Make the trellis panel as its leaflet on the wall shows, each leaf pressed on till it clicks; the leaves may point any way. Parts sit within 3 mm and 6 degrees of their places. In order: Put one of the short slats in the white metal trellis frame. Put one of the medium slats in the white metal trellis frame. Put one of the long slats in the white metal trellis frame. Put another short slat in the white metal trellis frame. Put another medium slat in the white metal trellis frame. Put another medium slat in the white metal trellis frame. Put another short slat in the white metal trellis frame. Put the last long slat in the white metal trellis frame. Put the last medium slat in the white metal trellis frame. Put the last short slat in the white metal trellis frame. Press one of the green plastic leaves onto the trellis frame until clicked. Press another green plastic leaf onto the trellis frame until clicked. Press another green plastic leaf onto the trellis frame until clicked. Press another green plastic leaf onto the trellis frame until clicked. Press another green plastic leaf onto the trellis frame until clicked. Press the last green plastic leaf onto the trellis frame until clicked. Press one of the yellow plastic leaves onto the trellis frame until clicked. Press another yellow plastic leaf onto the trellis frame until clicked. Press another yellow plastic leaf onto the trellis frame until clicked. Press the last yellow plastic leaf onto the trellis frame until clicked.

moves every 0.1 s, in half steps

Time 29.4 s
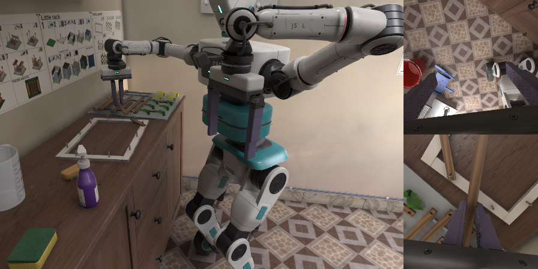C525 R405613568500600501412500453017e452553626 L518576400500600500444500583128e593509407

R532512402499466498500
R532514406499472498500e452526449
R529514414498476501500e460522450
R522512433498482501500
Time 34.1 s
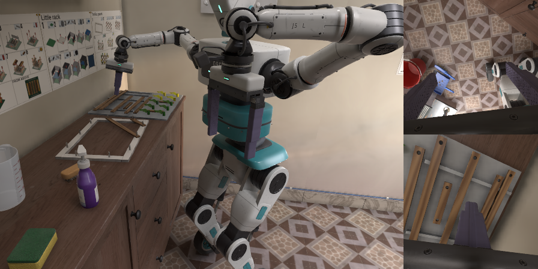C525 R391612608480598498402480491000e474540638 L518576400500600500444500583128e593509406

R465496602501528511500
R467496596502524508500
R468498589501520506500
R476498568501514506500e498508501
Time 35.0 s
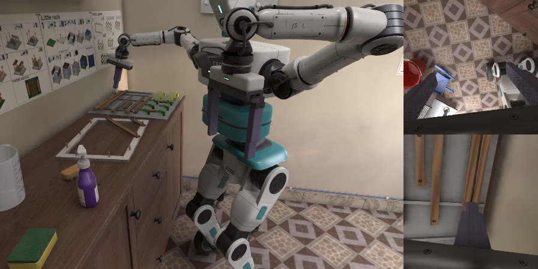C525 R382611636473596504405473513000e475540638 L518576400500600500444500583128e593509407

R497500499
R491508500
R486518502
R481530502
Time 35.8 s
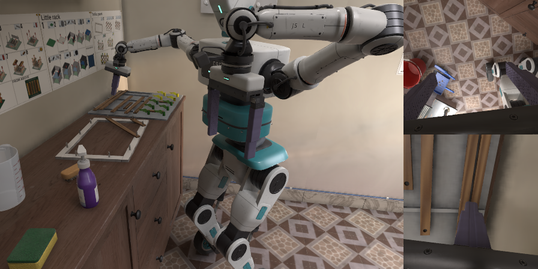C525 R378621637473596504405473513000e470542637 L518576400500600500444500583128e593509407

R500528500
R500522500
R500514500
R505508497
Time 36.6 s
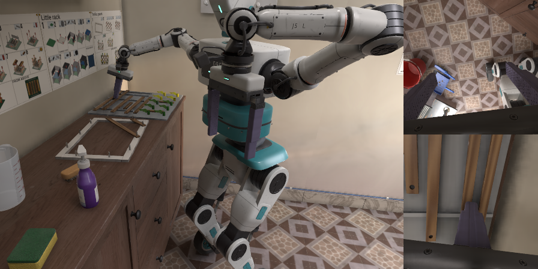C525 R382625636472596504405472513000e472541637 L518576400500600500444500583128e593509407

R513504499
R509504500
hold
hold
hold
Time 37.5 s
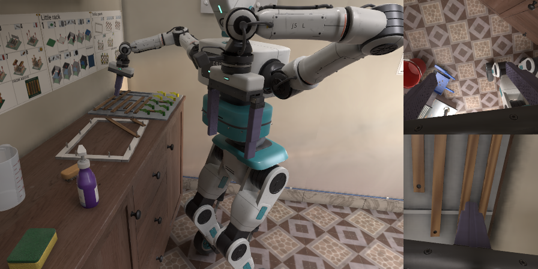C525 R383621635473596504405473513000e474539638 L518576400500600500444500583128e593509407

R496462438498500481500
R494490415496500473500
R496506409497500470500
R497504418496500473500
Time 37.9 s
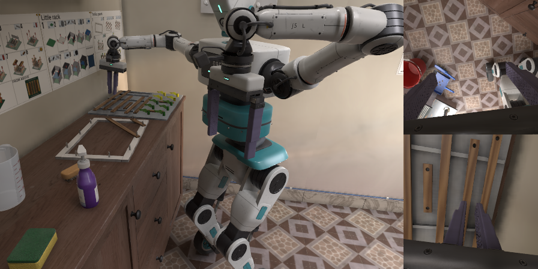C525 R382615619490600501401490513025e462546633 L518576400500600500444500583128e593509406

R498502439498500481500
R497500460499500489500
R498500481
hold
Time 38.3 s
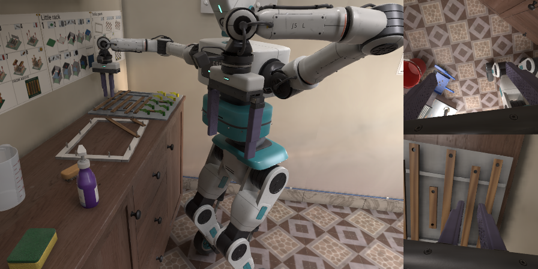C525 R381615609500600500401500513025e454552628 L518576400500600500444500583128e593509406

hold
R501502517
R504506533
R505508550
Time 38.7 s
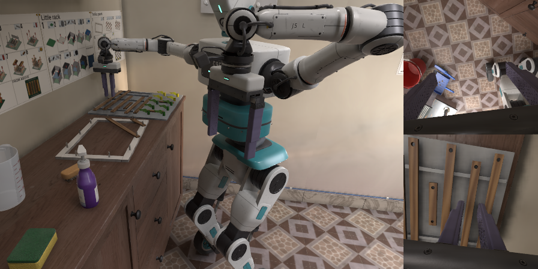C525 R381615611500600500401500513025e455551629 L518576400500600500444500583128e593509406

R507510563
R509512567
R508512560
R505514555
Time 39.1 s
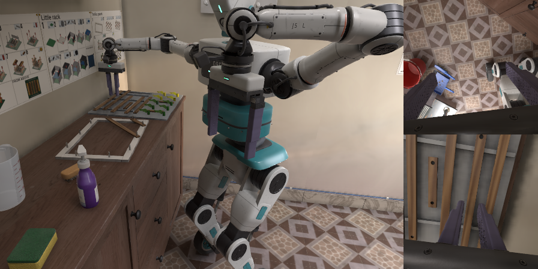C525 R383618626500600500401500513025e458548631 L518576400500600500444500583128e593509406

R505518548
R504522538
R505526524
R501528513
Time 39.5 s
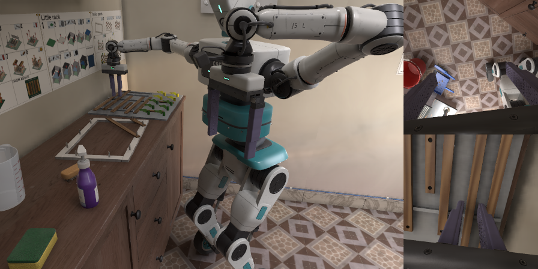C525 R384622634500600500401500513025e459548632 L518576400500600500444500583128e593509406

R500528504
R500522500
R499516498
R499510498
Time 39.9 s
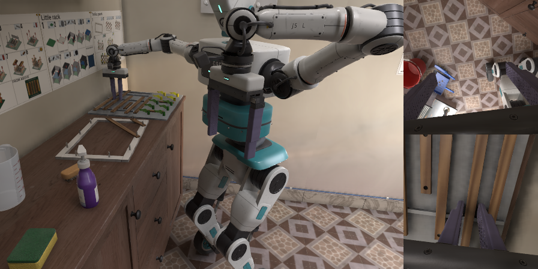C525 R384628635500600500401500513025e459548631 L518576400500600500444500583128e593509406

R500504500
hold
R500500500500500500475
hold
hold
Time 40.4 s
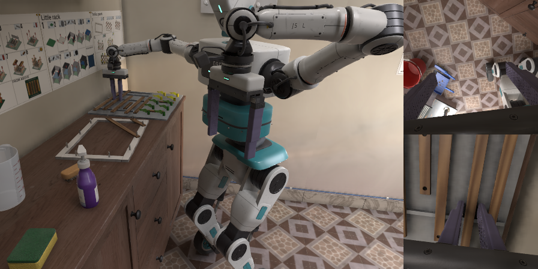C525 R384628635500600500401500513025e458548631 L518576400500600500444500583128e593509406

hold
hold
hold
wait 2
R500482500
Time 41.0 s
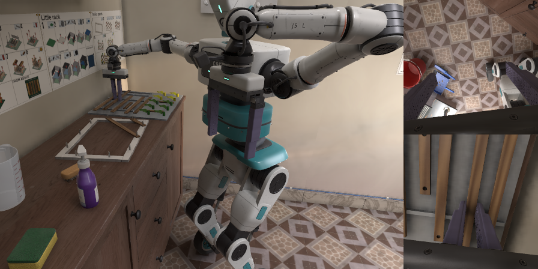C525 R384628635500600500401500513017e458548631 L518576400500600500444500583128e593509406

R500460496
R505440478500496500500
R510434456500492500500
R515450427500488500500
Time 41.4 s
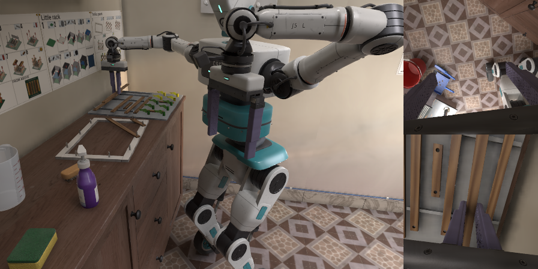C525 R386615628499600501400499509017e461546632 L518576400500600500444500583128e593509406

R519474403499484498500
R521488393499480498500
R521492391499476498500
R521494393497474499500
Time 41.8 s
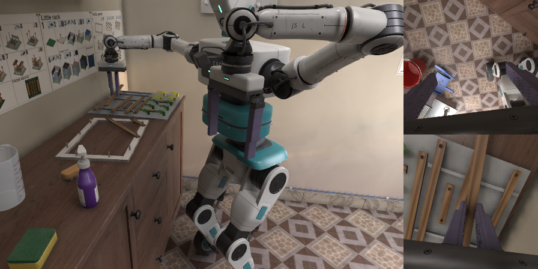C525 R390613605500600501400500493017e460546632 L518576400500600500444500583128e593509407

R521496391497474499500
R521498391499474498500
R521498391500472500500
R521500391497470499500
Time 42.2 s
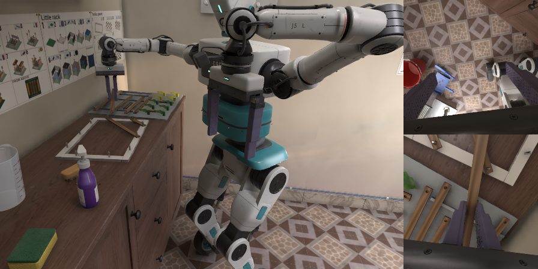C525 R394612584500600501403500475017e454551628 L518576400500600500444500583128e593509407

R521500393497470499500
R521502393500472500500e450528455
R521504391500472500500
R521504391500474500500
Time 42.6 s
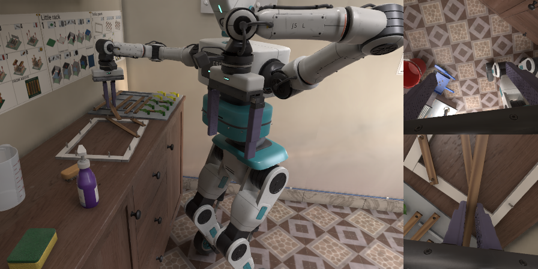C525 R399613558500600501412500453017e444558618 L518576400500600500444500583128e593509407

R521508393499474498500
R520510394497474499500
R520512394498476501500
R520512396498480501500
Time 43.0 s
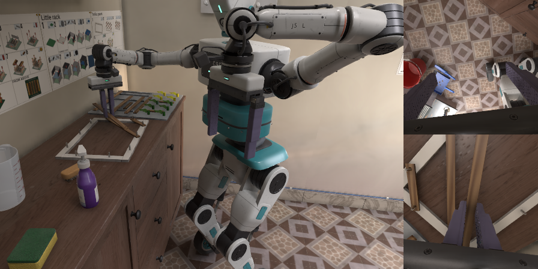C525 R403615534500600500422500437017e434564603 L518576400500600500444500583128e593509407

R520512405500484500500
R514510425500488500500
R509508447498492501500
R504504474498496501500
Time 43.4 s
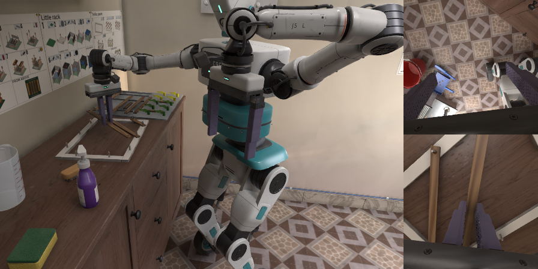C525 R405617520500600500428500431017e428568589 L518576400500600500444500583128e593509407

hold
hold
R500514500
R500528500
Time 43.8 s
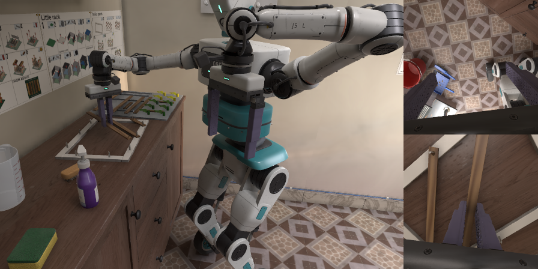C525 R405619519500600500428500431017e428568589 L518576400500600500444500583128e593509407

R500536500
R500538500
R500538500
R500532500
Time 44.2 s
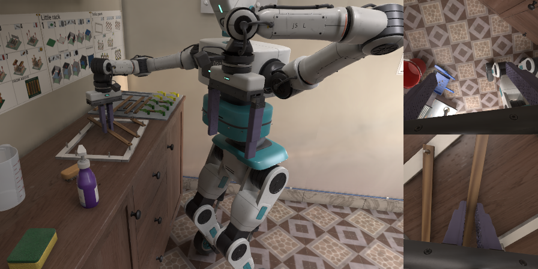C525 R405624519499600500428499431017e429571589 L518575400500600500444500583128e593509406

R498536501
R501542502
R501534502
hold
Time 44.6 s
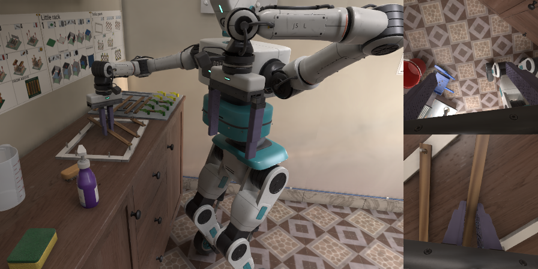C525 R405627519499600499428499431017e430572590 L518576400500600500444500583128e593509406

hold
hold
R501508502
R501496502
R501482502
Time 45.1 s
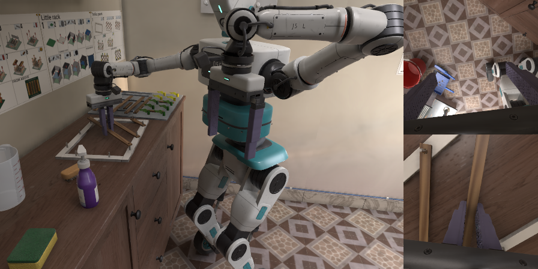C525 R405627519500600500428500431017e429572590 L518576400500600500444500583128e593509406

R500468500
R500466500
R500470500
R500482500
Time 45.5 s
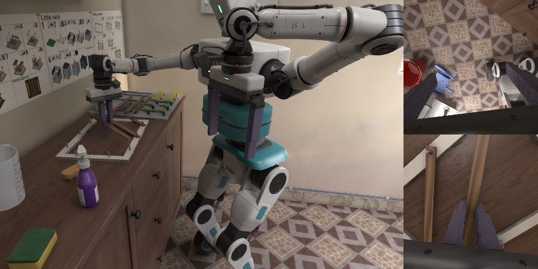C525 R405621519500600500428500431017e429569589 L518576400500600500444500583128e593509407

hold
R500500500
hold
R500502500
R501510502
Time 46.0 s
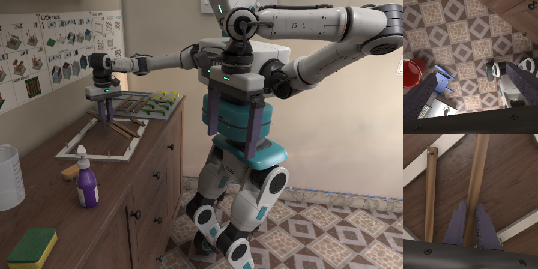C525 R405620519500600500428500431017e429569589 L518576400500600500444500583128e593509407

R499522503
R499530503499498498500
R501534502
R500532500
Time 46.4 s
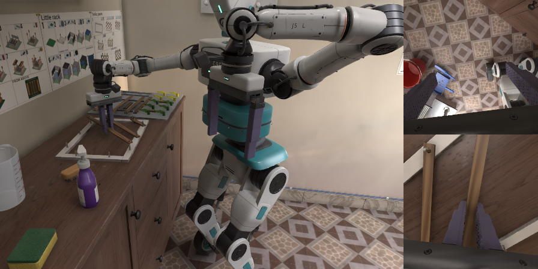C525 R405627520501600500428500430017e429571590 L518576400500600500444500583128e593509407

R500526500
R500522500
R500528500
hold
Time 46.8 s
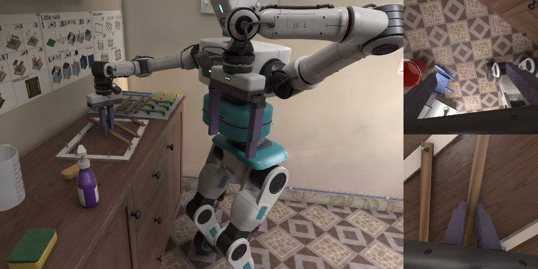C525 R405628520500600499428499430017e430572590 L518576400500600500444500583128e593509406

hold
hold
R500510500
R500496500
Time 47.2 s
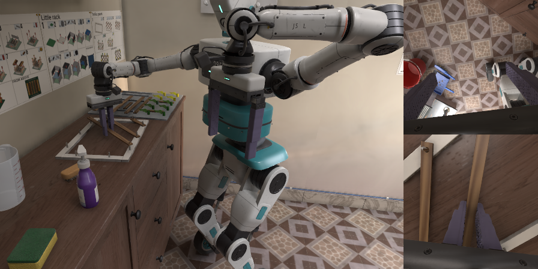C525 R405628520500600500428500430017e430572590 L518576400500600500444500583128e593509406

R500484500
R502470499
R502466499
R500470500
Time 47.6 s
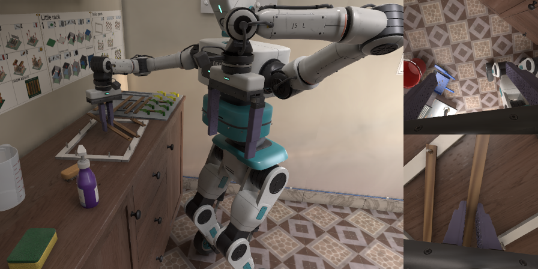C525 R406622520500600499428500430017e429570590 L518576400500600500444500583128e593509407

R500482500
hold
hold
hold
R501510497
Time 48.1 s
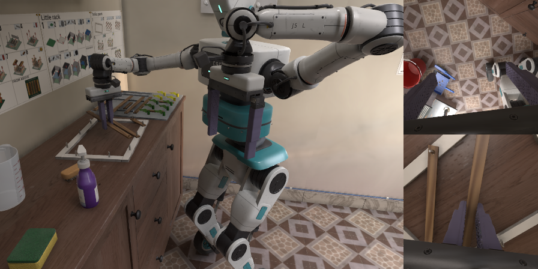C525 R406621520501600500428500430017e429569590 L518576400500600500444500583128e593509407

R501520497
R502528499
R502530499
R500530500
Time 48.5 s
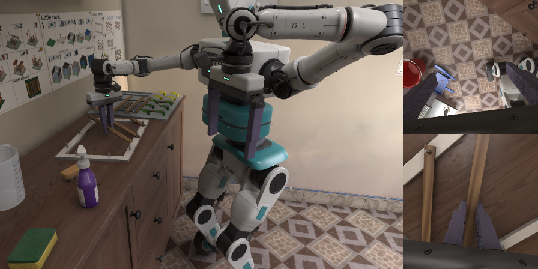C525 R406626519501600500428500430017e429571590 L518576400500600500444500583128e593509407

R500526500
R500518500
R500522500
hold
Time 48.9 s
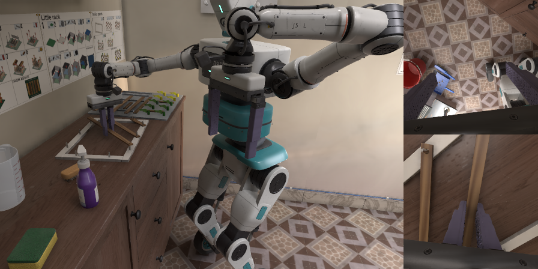C525 R406628519500600499428499430017e430572590 L518576400500600500444500583128e593509406

hold
R500510500
R500496500
R500484500
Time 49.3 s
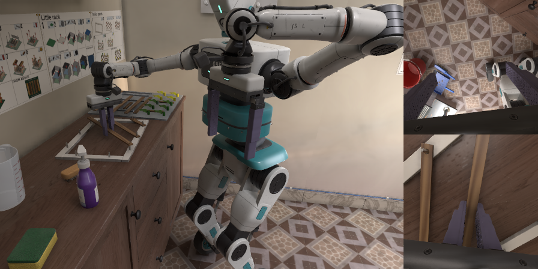C525 R406628519501600500428500430017e430572590 L518576400500600500444500583128e593509406

R500470500
R500466500
R500470500
R502482499
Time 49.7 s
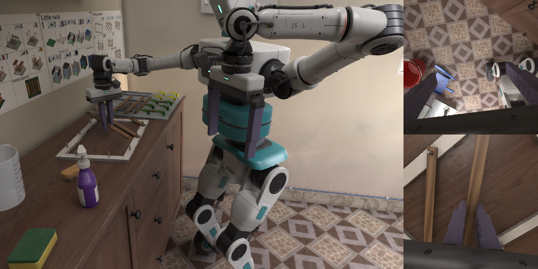C525 R406621519501600499428500430017e429570589 L518576400500600500444500583128e593509407

hold
R500500500
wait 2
R496510502
R495520504
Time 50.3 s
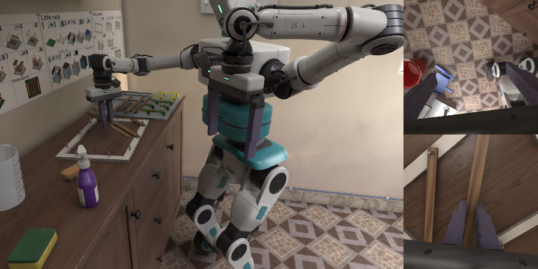C525 R406621519501600500428500430017e429570589 L518576400500600500444500583128e593509407

R495528504
R498530501
R500528500
R500524500
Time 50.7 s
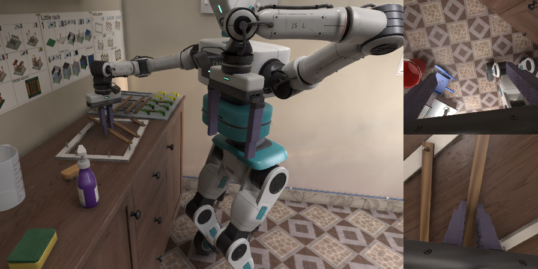C525 R405627520501600500428500430017e430572590 L518576400500600500444500583128e593509407

R498520501
R500522500
hold
hold
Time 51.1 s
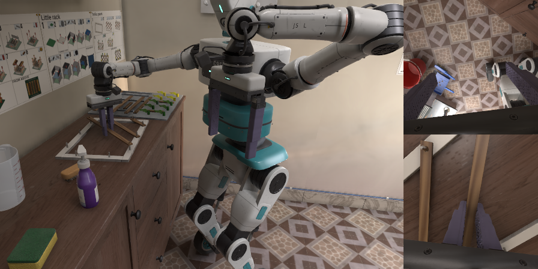C525 R405628520500600499428499430017e430572590 L518576400500600500444500583128e593509406

R501510502
R500496500
R500484500
R500470500
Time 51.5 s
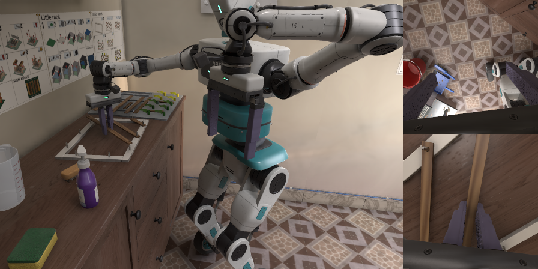C525 R405626520501600500428500430017e430571590 L518576400500600500444500583128e593509406

R500466500
R500470500
R500482500
hold
